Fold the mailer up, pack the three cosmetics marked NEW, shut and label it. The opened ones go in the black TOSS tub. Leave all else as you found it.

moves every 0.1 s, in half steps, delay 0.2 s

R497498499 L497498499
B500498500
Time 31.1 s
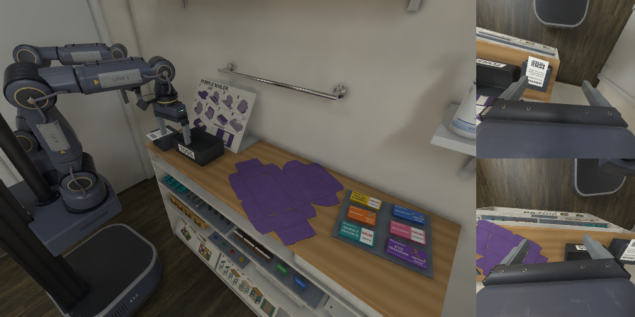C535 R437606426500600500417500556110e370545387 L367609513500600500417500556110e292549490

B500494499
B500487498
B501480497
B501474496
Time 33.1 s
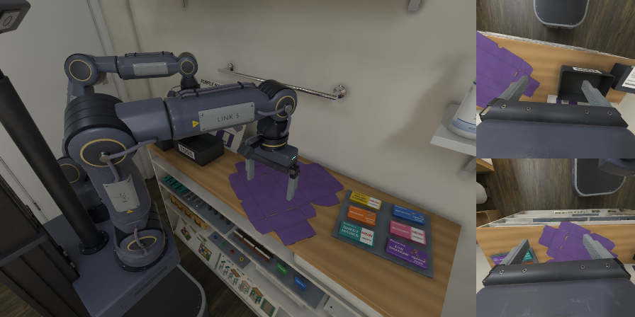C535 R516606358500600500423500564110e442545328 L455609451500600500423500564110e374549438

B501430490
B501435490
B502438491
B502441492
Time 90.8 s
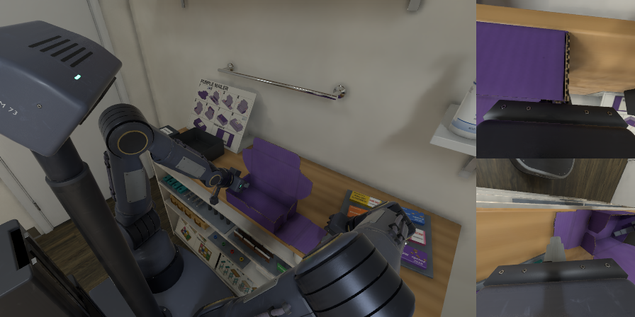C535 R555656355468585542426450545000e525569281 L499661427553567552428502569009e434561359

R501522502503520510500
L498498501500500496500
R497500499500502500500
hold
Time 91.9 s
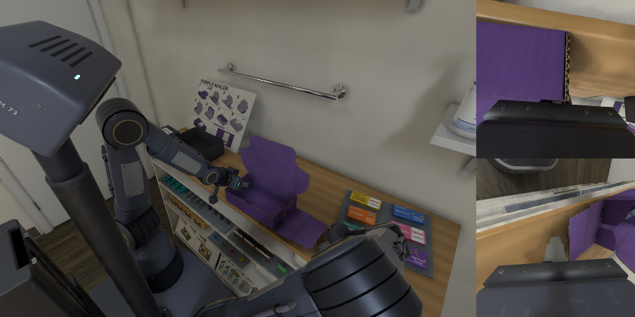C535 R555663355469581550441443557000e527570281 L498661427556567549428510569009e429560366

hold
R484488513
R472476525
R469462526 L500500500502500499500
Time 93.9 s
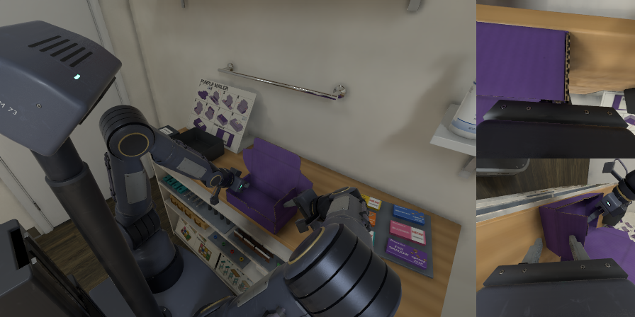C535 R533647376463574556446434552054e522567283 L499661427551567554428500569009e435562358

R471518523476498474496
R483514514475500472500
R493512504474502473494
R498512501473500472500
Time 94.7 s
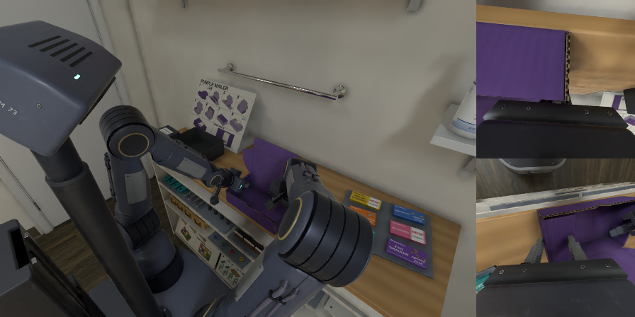C535 R526654383495597525429479568045e520566298 L499661427551568554428500569009e435562357

R501534497483500482493
R503534496
R503528496501500497481
R511514499510500490500
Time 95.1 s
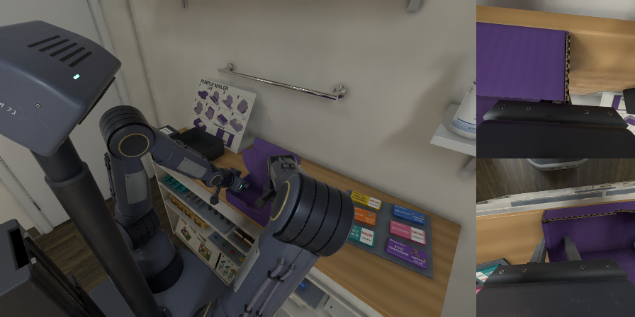C535 R528660382510599511428500569033e520567306 L498661427551568553428500569009e435562358

R516506507522500481500
R523504512526500472500
R525502516527500471500
R525500516528500473500
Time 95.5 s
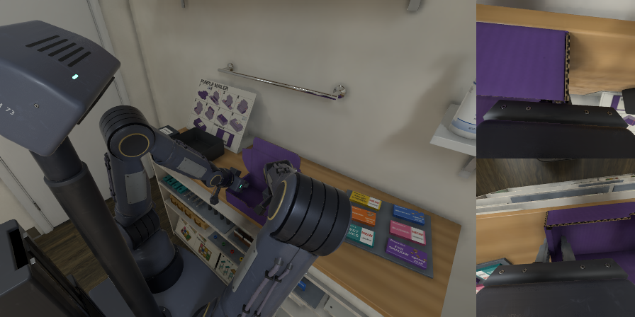C535 R529661382517597518428500569019e518566303 L498661427550568554427500568009e436562357

R523496517527502471500
R523492517527502471500e485494502
R521490518527502471500
R521490518527502471500
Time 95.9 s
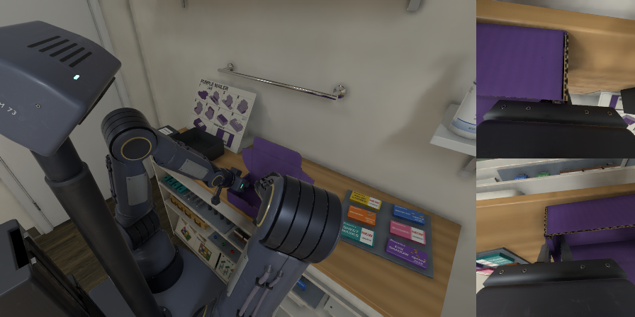C535 R534661385535587536428500569016e514564300 L499661427549567555425500566009e437562355

R519490517527500474493
R514494513518500483500
R510498506
hold
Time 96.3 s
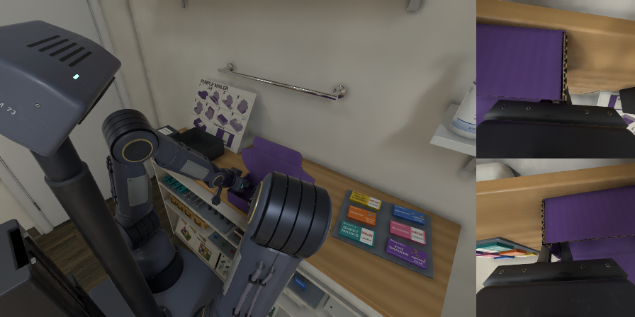C535 R537658388549570552427500569015e511563302 L499661428548568556424499565009e438563354

R505498502
hold
L500498491
hold
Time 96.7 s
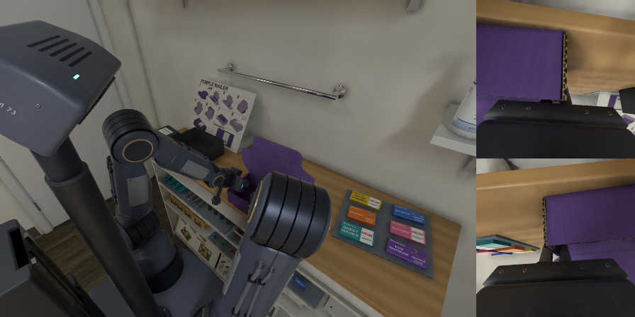C535 R538658389549567555426499567010e511563301 L499661428548568556425499566009e438563355

hold
R505504504501500497500 L500498496501504497500
R500508504499494498500 L497498499501498497500
R499514503499496498500
R501518502
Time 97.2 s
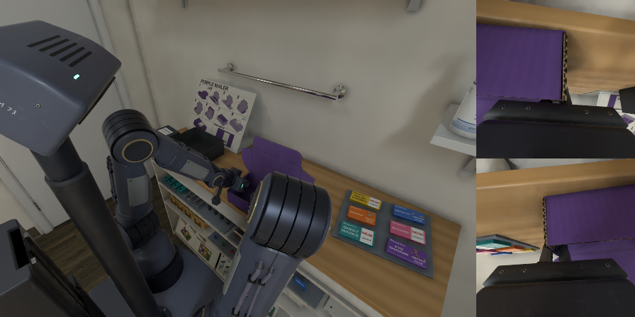C535 R538658389549567556425500566010e511563301 L499661428548567556424499565009e438563354

R500524500500502500500
R500526500
R500526500 L502496499
R500526500
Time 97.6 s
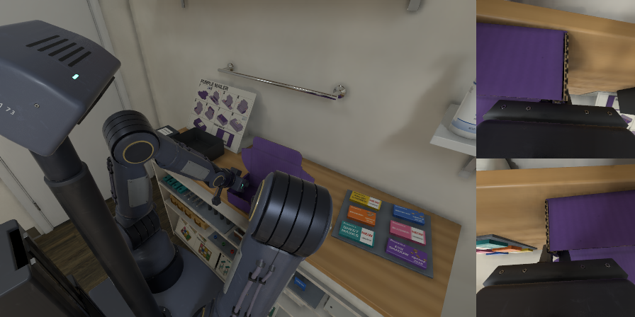C535 R538659389548566558423500564010e512563302 L498661428547568557423500564009e439563354

R500522500
R500520500
R500520500500502500500
hold
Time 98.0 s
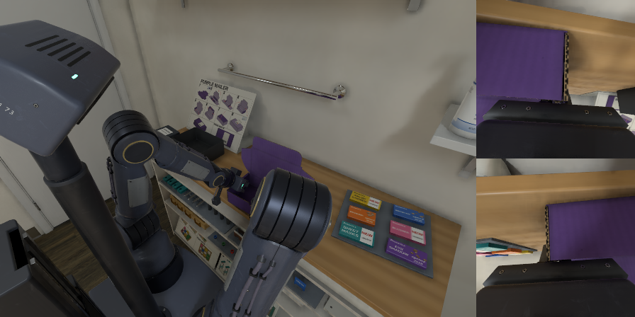C535 R538661389548567557423500564010e512563304 L498661428547568557423500564009e439563354

hold
hold
hold
R500508500502502499519
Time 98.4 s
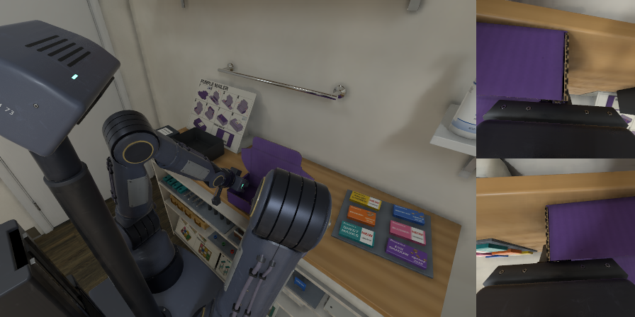C535 R538661389547567557423500564010e512563304 L498661428547568557423500564009e439563354

R500498500
R500494500
R500486500
R498464497
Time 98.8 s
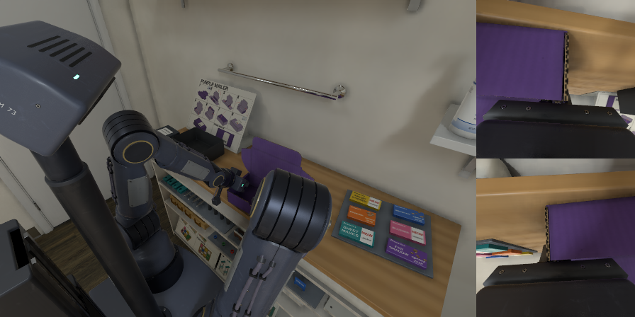C535 R538661389547568556423500564014e512564304 L498661428547568557423500564009e438563354

R494438490
R495416482
R503414477500500500540
R537448472495498503540
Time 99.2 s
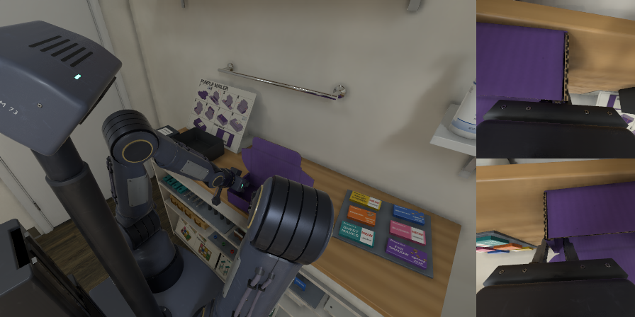C535 R537654388548567557424500565029e510562297 L499661428548567557424500565009e438563354

R572490469490496506540 L499500503
R592514467487492510540 L504500516500504500500
R594524468484490511540 L508500530500508500500
R591526470479490512540 L508500539500510500500
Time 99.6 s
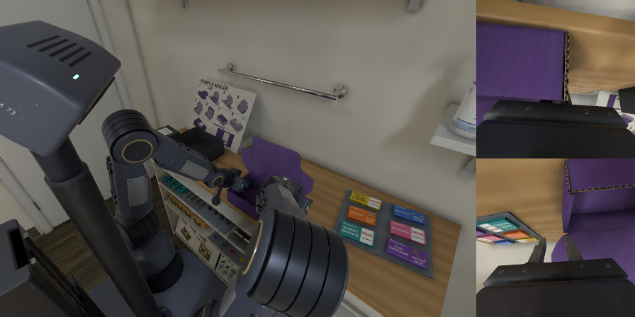C535 R544643383546570555423500563046e510563284 L499661428548567557424500565009e438563355

R590526468477488513536 L506500540500510500500
R587528467480488513500 L507498537502510499500
R587528467480488513500 L508498535502510499500
R587526467480488513500 L503498521
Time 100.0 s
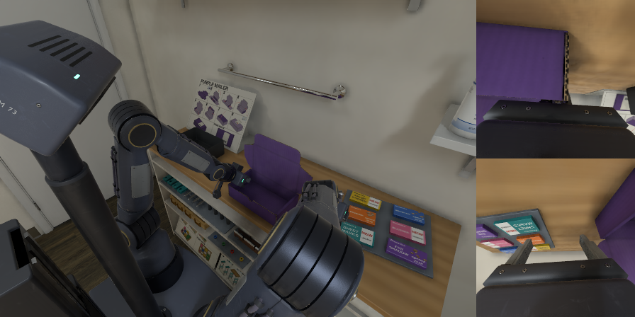C535 R565649376534581547418501557103e515564286 L501661435552567553429500570009e436562367

R584524469480490513500 L500498509
R550514479489494509500
hold
R497498499499500498500
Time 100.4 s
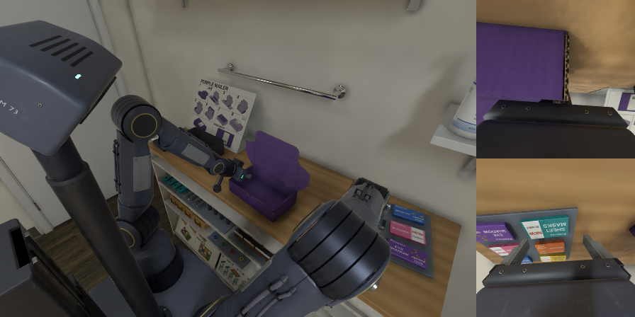C535 R584654369522590537414500551110e526569293 L502661440554567551432500573009e433562375

hold
hold
hold
hold
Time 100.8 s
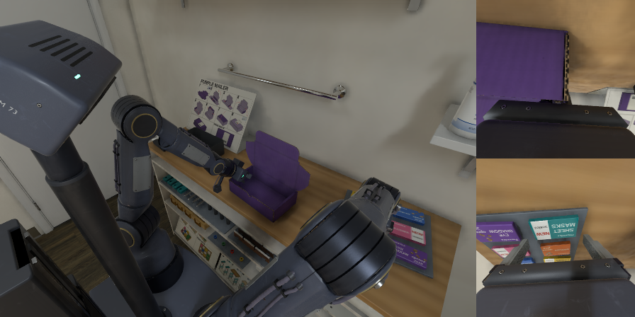C535 R586655368520591535413500550110e527569294 L502661440554567551432500573009e434562375

L497498499
L496500500
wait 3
R500512500 L497498499502500499521
R500528500
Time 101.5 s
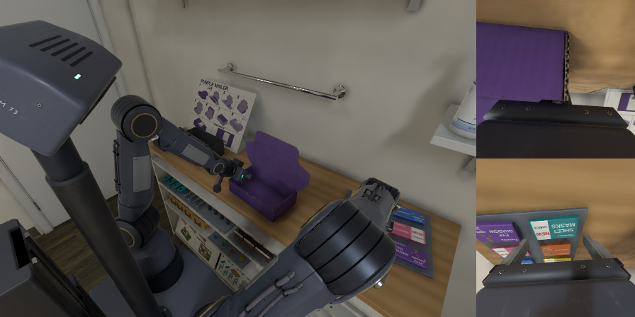C535 R586655368520591535413500550110e527569294 L502661440554567551432500573009e433562375

R499534498 L497500499
R499530498500500500460 L497494499
R499518498500500500460 L493466495498500501500
R499506498500500500460 L489436492496498500500
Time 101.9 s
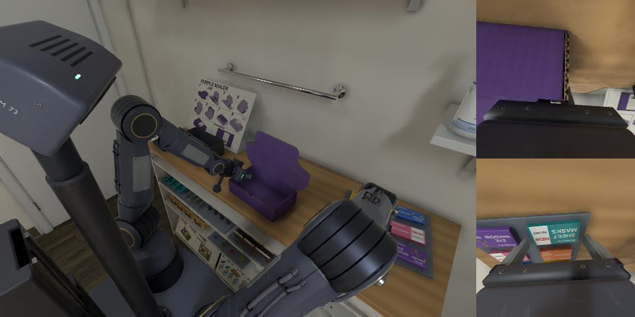C535 R586660369520591535413500550110e529570295 L501661440554567551432500573023e433562375

R497498499 L491450491
hold
R498498501500500500460 L500498500
R499498498500500500490
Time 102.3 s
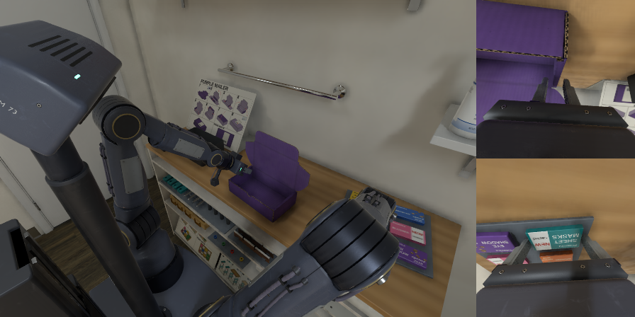C535 R586663368520591535413500550100e530571296 L500652439553568550431501572030e426560370

R499498498500500500490
R497498499500500500490
hold
hold
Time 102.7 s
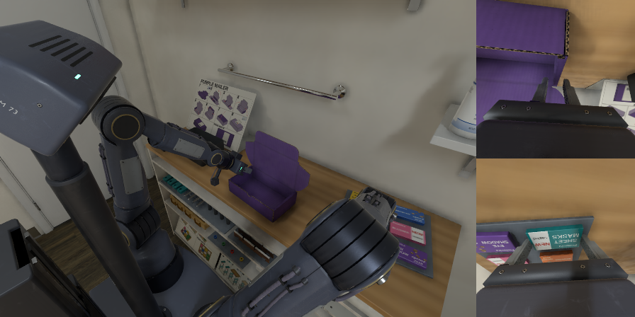C535 R587663368520591535413500550099e530571296 L500652439553568550431501572030e426560370

hold
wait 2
R500474500 L494482497488496507500
R494448501 L489462492476492514500
R464436509 L484454495471490514500
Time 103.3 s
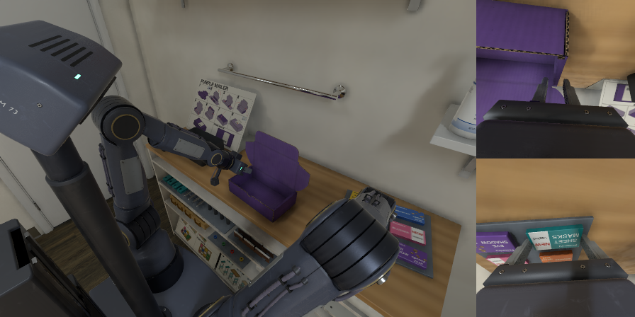C535 R586662368520591535413500550099e530571296 L500652439552569549431501572030e426560370

R432440517 L476460502471488514500
R411456525499506498500 L468472513471488514500
R401470528500510500500 L463482523471488514500
R401476528500512500500 L462494530472488516500
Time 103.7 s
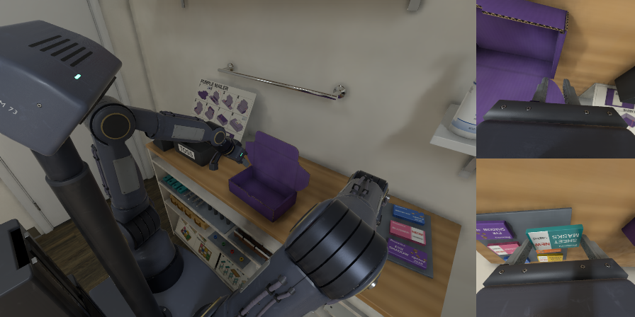C535 R577650371521591535414500550099e524567292 L496643439541583537425508565030e421559369

R397476530500512500500 L462500530470488517500
R400480535500512500500 L462502530469490515500
R405484544501514502500 L462502530471490514500
R415492557501514502500 L463502528471490514500
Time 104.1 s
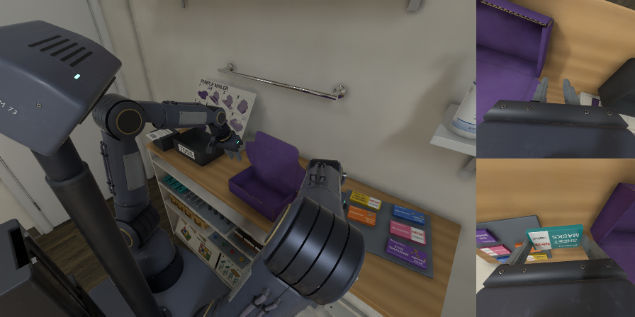C535 R555645378524591533418501558099e516564289 L488642445528594520418512556030e424560375

R422496569500512500500 L466502526473490513500
R427498575500512500500 L477502517483494507500
R427498578501514502500 L491500505495498503500
R426498576503514501500
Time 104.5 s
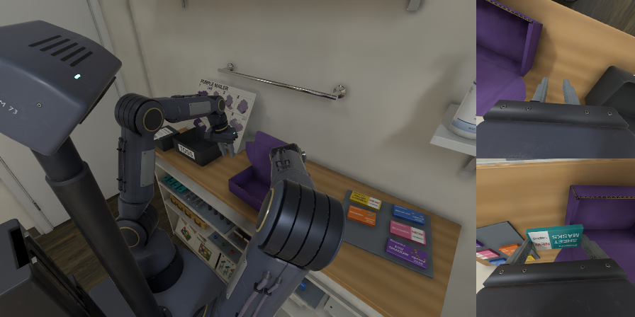C535 R538643391527591530425501566099e514563298 L481643452518598503413515547030e433563383

R429500574502512499500 L499498498
R429510574
R436526566500502500500
R455558543
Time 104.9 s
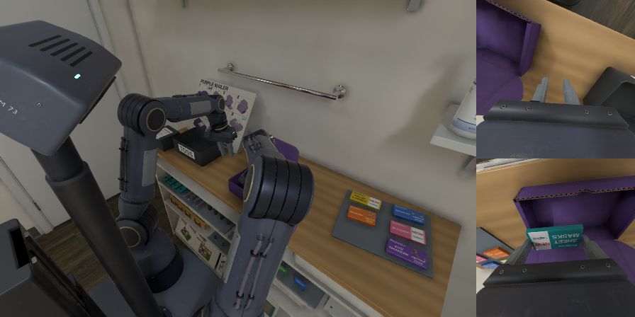C535 R521644409530591528431500573099e508566319 L480643452517598502413515547030e434564384

R483584519
R497580502
R501562497501500502510
R501530497
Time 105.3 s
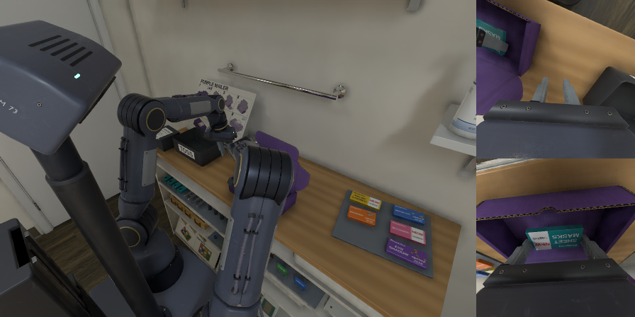C535 R515660416530591527432501573099e505570331 L480643452517598502413515547030e434564384

R501508497
hold
hold
hold
hold
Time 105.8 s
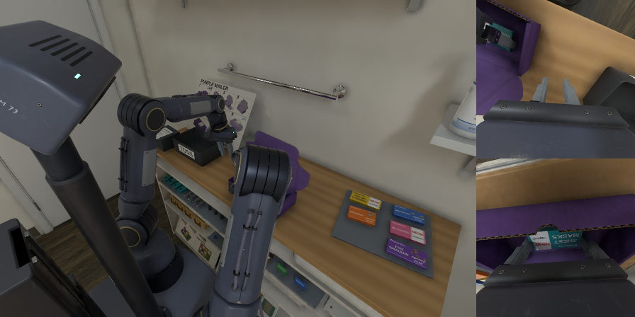C535 R515664416530591528432500573099e505571332 L480643452517598502413515547030e433564384

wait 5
R501500497
hold
hold
hold
R498454497
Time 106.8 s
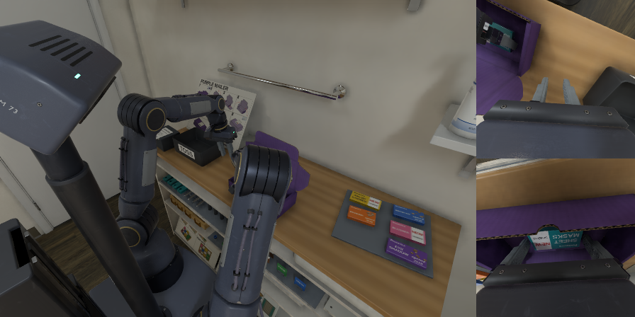C535 R515664416530591528432500573109e505571332 L480643452517598502413515547030e434564384

R502410495
R514400483
R532420466
R553454447
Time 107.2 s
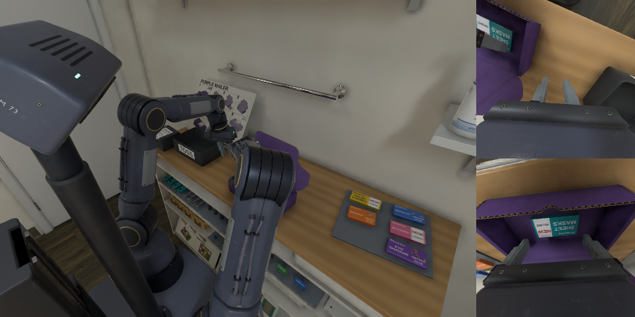C535 R516649414530591528432500573109e506567325 L480643452518598502413515547030e434564384

R568482432
R574498424
R576500423
R576498423
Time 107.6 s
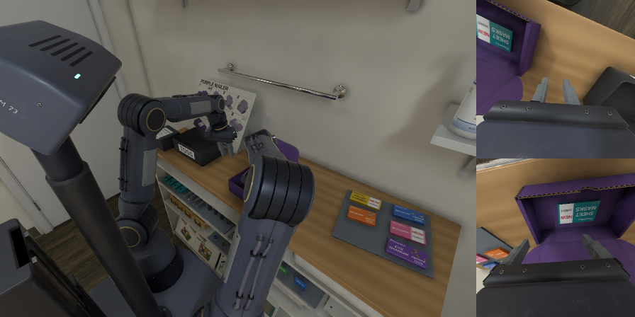C535 R527643403529591528432500573109e510565314 L480643452517598502413515547030e434564384

R574498424
R576498423499500498500
R573500425499498498500
R574500427500494500500
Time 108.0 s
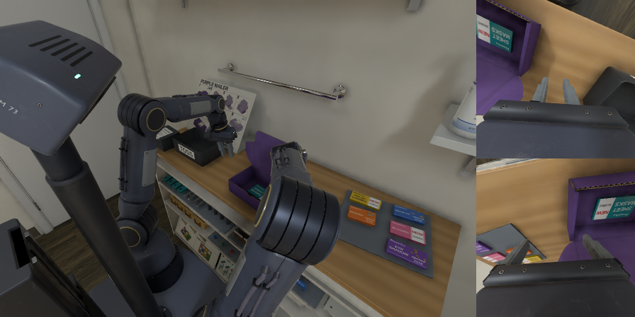C535 R546643385530591528432500573109e514563296 L480643452517598502413515547030e434564384

R578500431500490500500
R588502449500488500500
R595506470500488500500
R601510485499488498500
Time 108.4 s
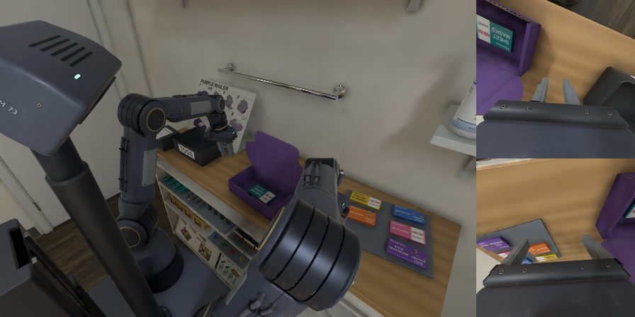C535 R561644372528591530428500569109e514564288 L480643452517598502413515547030e434564384

R600512495499488498500
R604510497499488498500
R604510497500488500500
R602510498502488499500
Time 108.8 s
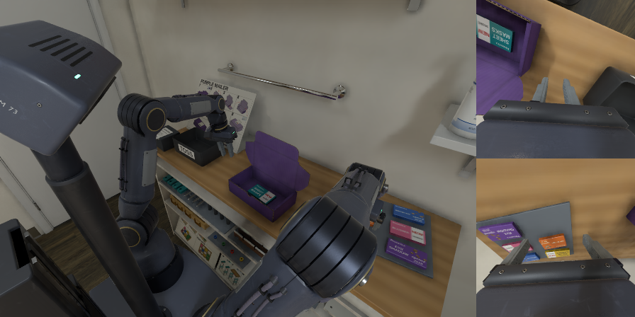C535 R583646369525591532422500562109e521566292 L480643452517598502413515547030e434564384

R602512498502488499500
R600510499501488497500
R604514497499488498500
R598526498499490498500
